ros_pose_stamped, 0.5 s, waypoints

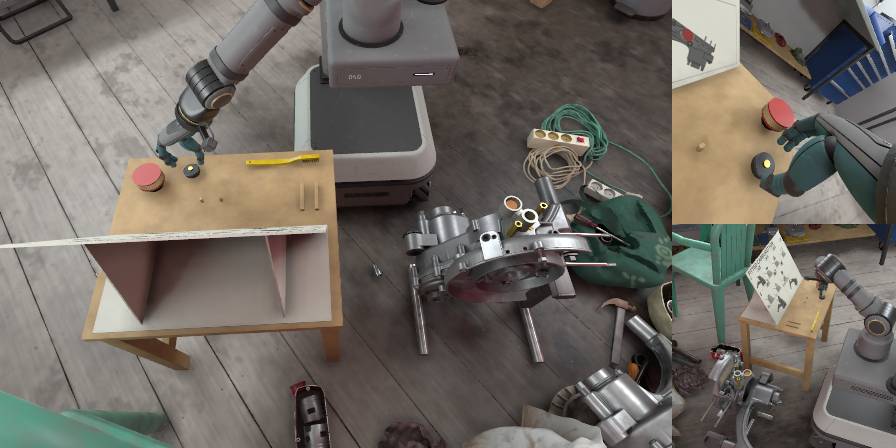R 366 -407 465, 0 0 -100, -5 -100 0, 43, tips 13 12 104, 20 67 105, 5 68 105. Base. Camera 881 -108 1099, -48 1 -88, 4 100 -1
pose: {position: {x: 0.3664, y: -0.4067, z: 0.4651}, orientation: {x: -1.000, y: 0.026, z: 0.002, w: 0.001}}
gripper: {position: 0.0428}
thumb: {thumb_x: 0.0125, thumb_y: 0.0120, thumb_z: 0.1042}
index: {index_x: 0.0198, index_y: 0.0673, index_z: 0.1050}
middle: {middle_x: 0.0054, middle_y: 0.0676, middle_z: 0.1048}
base: {forward: 0.0000, left: 0.0000, turn_left: 0.000}

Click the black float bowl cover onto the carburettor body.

pose: {position: {x: 0.3664, y: -0.4069, z: 0.4358}, orientation: {x: -1.000, y: 0.027, z: 0.001, w: 0.000}}
gripper: {position: 0.0430}
thumb: {thumb_x: 0.0126, thumb_y: 0.0114, thumb_z: 0.1042}
index: {index_x: 0.0196, index_y: 0.0674, index_z: 0.1047}
